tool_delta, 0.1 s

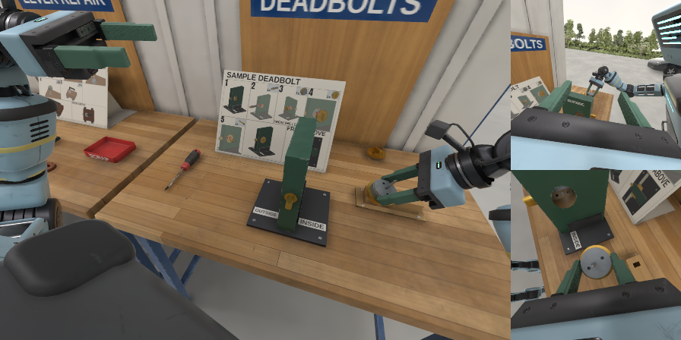R 286 334 323, -50 77 40, 48 -14 87, 52. L -163 57 325, 100 2 -3, -3 12 -99, 86. Base. Camera 492, 0 65 76, 100 0 0

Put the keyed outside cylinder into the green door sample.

R553484482499518477490 L490474537481507491500 B500500500
